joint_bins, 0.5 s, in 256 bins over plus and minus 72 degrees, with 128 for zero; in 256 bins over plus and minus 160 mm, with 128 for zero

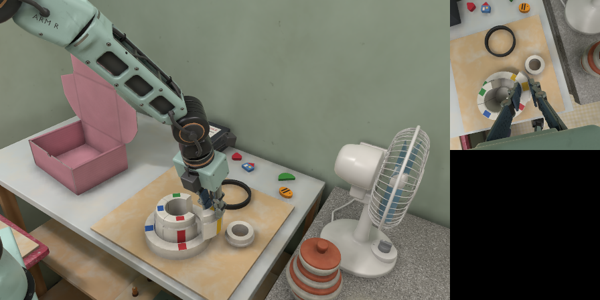R joints 0 14 -7 124 21 27 -44, 490 -13 138, 30 10 -95, 34 -94 1, 23. Torso joints 400. Camera 98 -525 711, 53 65 -54, 79 -61 5

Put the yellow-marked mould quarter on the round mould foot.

144 137 146 114 132 147 67 0 128
